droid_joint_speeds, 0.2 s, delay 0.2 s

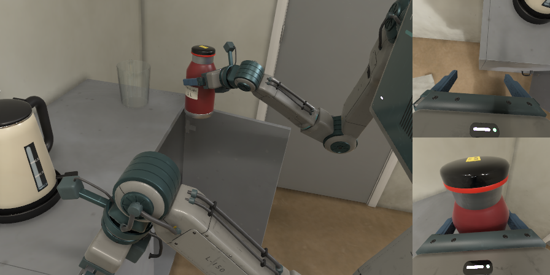R joints 2 23 123 -22 -69 43, 574 -441 1053, 78 -53 -34, -56 -83 0, 100. L joints 18 0 113 0 -105 0, 592 241 975, 43 0 -90, 0 -100 0, 110. Torso joints 831. Camera 392 538 1429, 12 -85 -51, -98 -19 8

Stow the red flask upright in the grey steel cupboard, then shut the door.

[-0.04, -0.03, -0.03, -0.05, 0.07, 0.03, 0.19, -0.05, 0.01, -0.02, 0.01, 0.08, 0.00, 0.00, -0.091]
